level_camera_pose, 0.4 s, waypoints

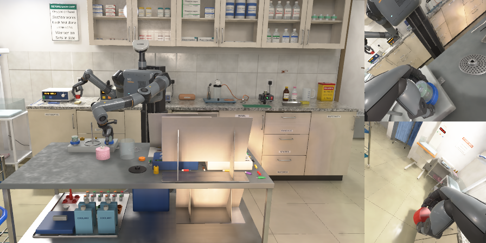R -926 434 2693, 0 100 0, -100 0 2, 32, tips 17 21 123, 26 70 125, 6 69 125, -14 43 57. L -462 592 1866, 0 100 0, -1 0 -100, 51, tips 15 -13 124, 27 -81 125, 6 -80 125, -14 -43 57. Base. Camera 656, 0 24 97, 100 -2 0
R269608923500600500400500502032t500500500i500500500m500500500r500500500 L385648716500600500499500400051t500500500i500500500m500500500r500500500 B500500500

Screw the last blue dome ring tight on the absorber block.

R269608923500600500400500502018t501514497i500494498m500492497r500499500 L385648716500600500522500402061t501506500i500494500m500493500r500501501
